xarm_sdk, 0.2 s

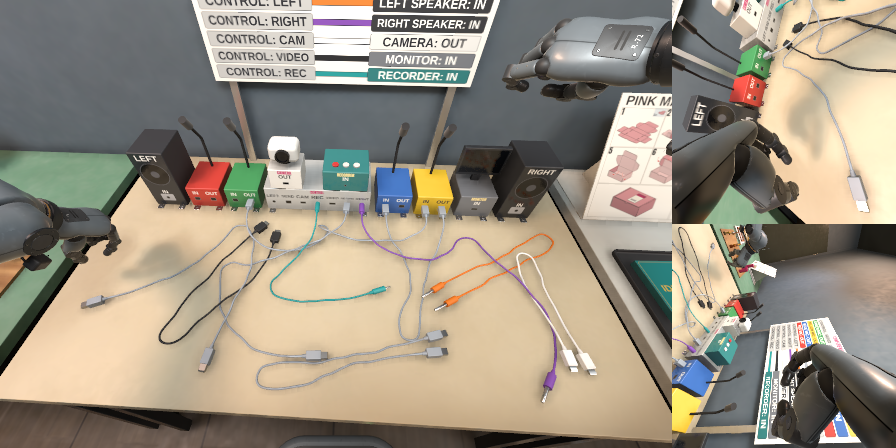R 552 -279 394, 73 -4 -68, 30 92 26, 8, tips 17 29 107, 25 64 108, 6 44 75, -13 41 66. L 487 500 78, -4 43 -90, -80 53 29, 13, tips 17 -26 123, 25 -67 125, 6 -44 75, -13 -40 67. Base. Head 0 50. Camera 127 0 601, 64 0 -77, 0 -100 0
right.set_servo_cartesian([551.9, -279.1, 393.9, 159.1, 42.9, 147.2])
right.set_gripper_position(70)
right.move_thumb(17.0, 29.3, 107.5)
right.move_index(25.5, 63.7, 108.4)
right.move_middle(5.6, 43.9, 74.9)
right.move_ring(-13.1, 40.7, 66.5)
left.set_servo_cartesian([486.9, 500.4, 78.4, 162.5, 18.7, -129.5])
left.set_gripper_position(112)
left.move_thumb(17.1, -26.0, 123.5)
left.move_index(25.3, -66.7, 124.6)
left.move_middle(5.6, -43.6, 75.0)
left.move_ring(-13.1, -40.3, 66.8)
base.move(0.0, 0.0, 0.0)
head.move(0.0, 50.1)

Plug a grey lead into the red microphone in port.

right.set_servo_cartesian([552.1, -279.3, 393.6, 159.1, 42.9, 147.2])
right.set_gripper_position(76)
right.move_thumb(17.1, 29.3, 107.5)
right.move_index(25.4, 64.1, 108.9)
right.move_middle(5.6, 44.0, 74.4)
right.move_ring(-13.3, 40.7, 65.8)
left.set_servo_cartesian([481.9, 501.6, 76.3, 165.3, 21.8, -120.0])
left.move_thumb(17.2, -25.9, 123.5)
left.move_index(25.2, -66.8, 124.6)
left.move_middle(5.6, -43.6, 75.3)
left.move_ring(-13.1, -40.1, 67.4)
base.move(-0.1, 0.0, 0.0)
